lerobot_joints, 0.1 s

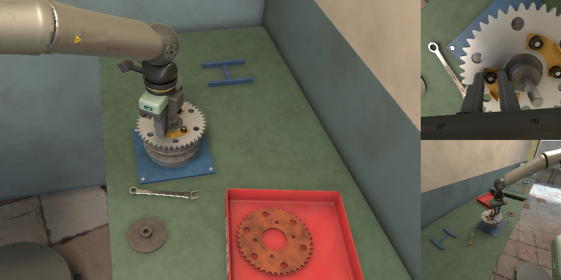R joints 43 45 59 102 -44 60 -112, 553 -14 123, 0 0 -100, 58 82 0, 17. Torso joints 536. Camera 487 -669 777, 18 66 -73, 97 -22 4
{"j1.pos": 43.3, "j2.pos": 44.6, "j3.pos": 59.3, "j4.pos": 102.3, "j5.pos": -44.2, "j6.pos": 60.1, "j7.pos": -111.9, "grip.pos": 15, "t1.pos": 536.2}

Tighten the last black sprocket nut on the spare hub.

{"j1.pos": 43.2, "j2.pos": 44.6, "j3.pos": 59.1, "j4.pos": 102.3, "j5.pos": -44.1, "j6.pos": 60.0, "j7.pos": -111.5, "grip.pos": 0, "t1.pos": 536.2}
